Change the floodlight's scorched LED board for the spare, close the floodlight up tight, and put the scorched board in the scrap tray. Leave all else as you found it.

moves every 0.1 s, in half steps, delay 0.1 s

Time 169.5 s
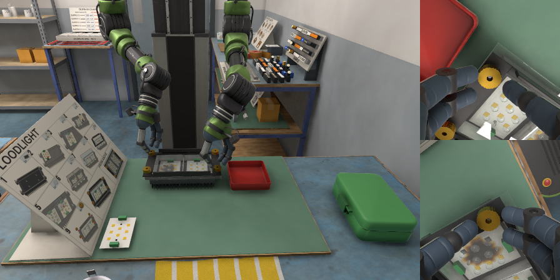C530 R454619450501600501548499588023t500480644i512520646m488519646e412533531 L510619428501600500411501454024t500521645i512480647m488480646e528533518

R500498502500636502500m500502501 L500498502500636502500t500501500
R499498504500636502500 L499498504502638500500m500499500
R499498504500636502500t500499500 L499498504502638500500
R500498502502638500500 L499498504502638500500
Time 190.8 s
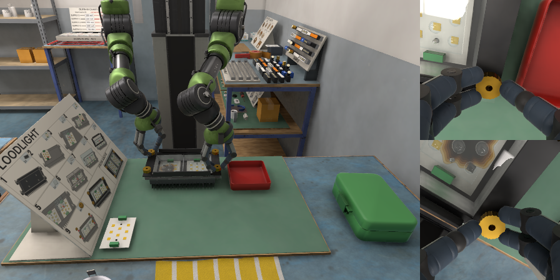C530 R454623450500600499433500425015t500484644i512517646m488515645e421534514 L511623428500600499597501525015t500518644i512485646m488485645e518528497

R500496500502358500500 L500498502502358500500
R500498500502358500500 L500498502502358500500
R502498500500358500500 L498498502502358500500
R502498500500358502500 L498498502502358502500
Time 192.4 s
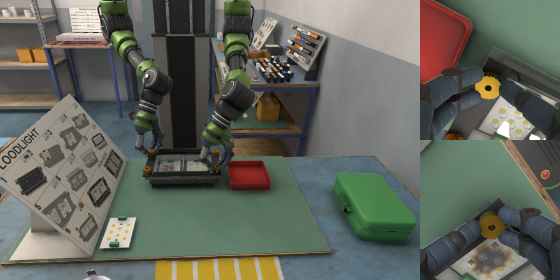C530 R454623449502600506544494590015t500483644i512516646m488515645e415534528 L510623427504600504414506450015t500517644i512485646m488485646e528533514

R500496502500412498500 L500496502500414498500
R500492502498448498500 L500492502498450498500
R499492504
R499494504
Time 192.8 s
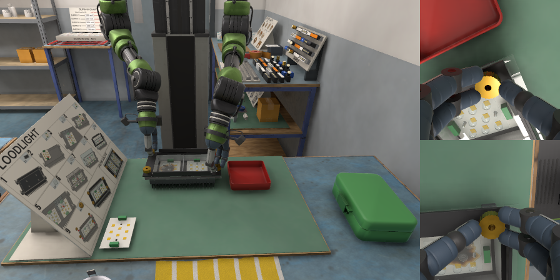C530 R454622449499600507489493599015t500484644i512516646m488514645e413533533 L510622427502600506455507411015t500517644i512485646m488485646e527534519

L500498502
hold
Li500511496m500511496
hold
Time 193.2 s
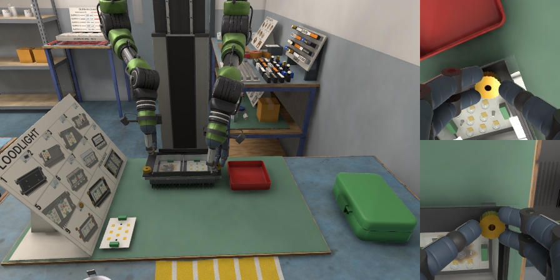C530 R454622449499600507486493599015t500483644i512516646m488514645e413533533 L510622427503600506456507410015t500517644i512485646m488485646e527534520

R499488504 L499488504
R499472504 L500472502
R497462504500514500500 L509464506502512500500
R496464501500534500500 L523466510500532500500
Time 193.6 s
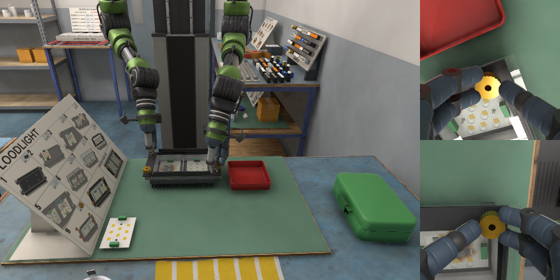C530 R454620450499600507486493599015t500484644i512516646m488515645e412533534 L510620427503600506456507410015t500517644i512485646m488485646e527534520

R490476500500564500500 L544478517500558500500
R486488498500590502500 L563488525500584500500
R484494497500610502500 L579494527500602500500
R482498497500624502500 L586498529500616500500
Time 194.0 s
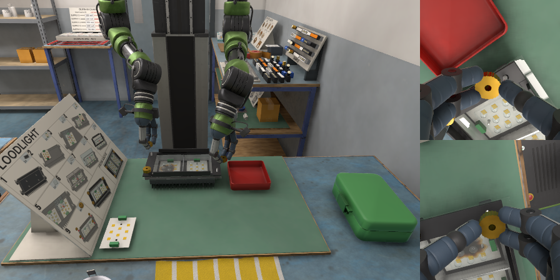C530 R452616450502600507519493598015t500484644i512516646m488515645e412533534 L517616430505600506432507427015t500517644i512485646m488485646e528534522

R480498499500630500500 L590498531500622500500
R480498499500634500500 L592498533500624500500
R480498501500634502500 L592500533500626500500
R480498501500634502500 L594506534502626500500
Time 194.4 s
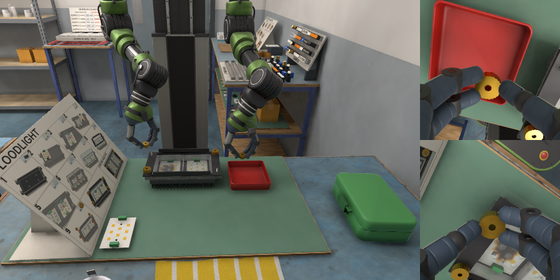C530 R449615449507600504581492557015t500484644i512516646m488515645e416534527 L532615435507600500401507490015t500517644i512485646m488485646e530533518

R480498501500634502500 L594516534502626498500
R480498501502634500500 L594530534502624498500
R478502500502634500500 L593544536502624498500
R478508500502632500500 L593558536503624496500
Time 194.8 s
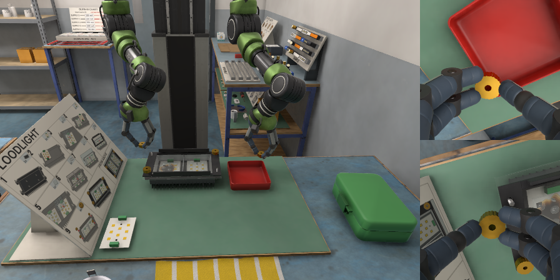C530 R446615449507600498598492480014t500484644i512516646m488515645e420534520 L549618440505600494421507561015t500517644i512485646m488485646e534532510

R480524501502632500500 L586564532503616496500
R480548501502630500500 L572564528501596496500
R480570501500620502500 L551560521501570496500
R482586501500600502500 L528552513501540496500
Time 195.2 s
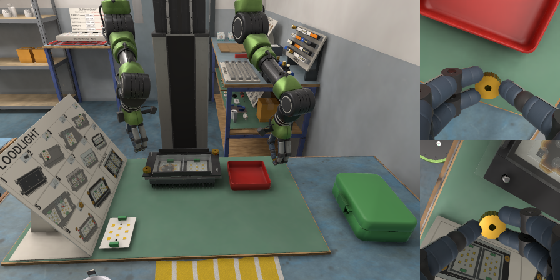C530 R443619449504600494553493415014t500484644i512516646m488515645e422533514 L564629446500600493478507597015t500517644i512485646m488485646e539530503

R488584502500572500500 L512538504
R493570503500540500500 L502520502
R495546503
R498522502 L500500502
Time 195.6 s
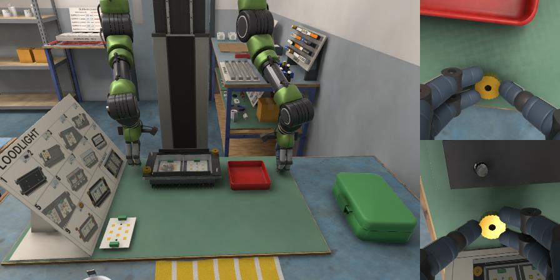C530 R440634449500600494506494400014t500484644i512516646m488515645e422532506 L567637447500600493495507600015t500517644i512485646m488485646e541528497

hold
hold
hold
Rt500507498i500493498m500496499 Lt500493498i500506498m500506498
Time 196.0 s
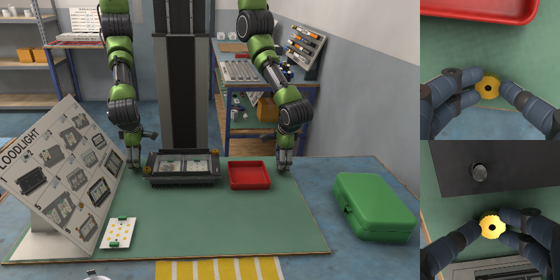C530 R440637449500600493505493400014t500484644i512516646m488515645e423532505 L567637447501600493495507600015t500517644i512485646m488485646e541528497

Rt500501500i500499500m500499500 Lt500499500i500501500m500501500
Rt500499500i500501500m500501500 Lt500501500i500499500m500499500
Rt500498500i500503500m500502500 Lt500502500i500497500m500497500
Rt500498500m500503500 Lt500503500i500497500m500496500
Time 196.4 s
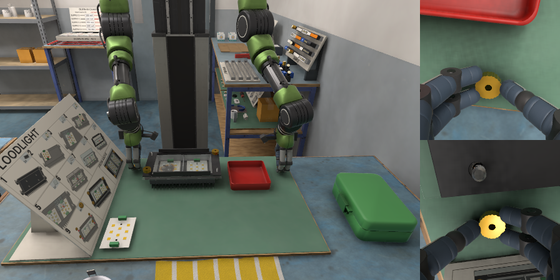C530 R440637448500600493505493400017t500482645i512518646m488516646e423532504 L567637447501600493495507600018t500518645i512484647m488484646e541528497

hold
Li500498500
Li500497500
R500494502t500498500i500501500m500502500 L500494502t500501500m500499500
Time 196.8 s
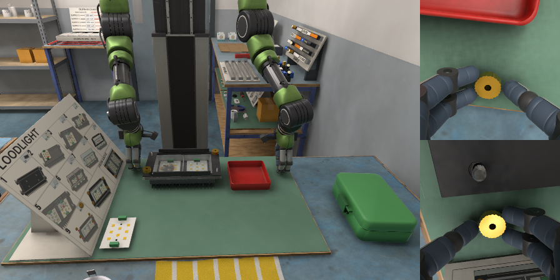C530 R440637449500600493505493400021t500481645i512520646m488518646e423532505 L567637447501600493495507600024t500521645i512481647m488480646e541528497

R500484502 L500484502m500499500
R502466498500512500500t500497500i500502500m500503500 L491466503500512500500t500501500m500499500
R508444491500536500500t500498501m500502501 L475446504500540500500t500501500m500499500
R513430480502568498500 L452432506502574500500
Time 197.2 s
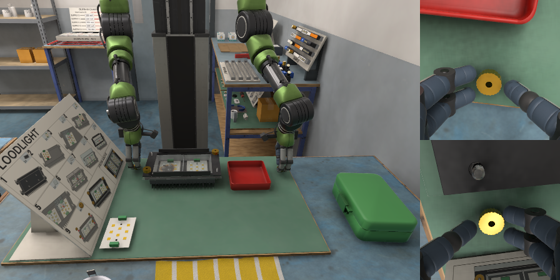C530 R440635448500600493503493400025t500479645i512521646m488520646e422532506 L567634447501600493496507600026t500522645i512479647m488479646e540529500

R517424470502596498500 L434428509502604498500
R522430465502616498500 L421434509502622498500
R522440463502624498500 L417442509502632498500
R525454462503626496500 L416452508502636498500
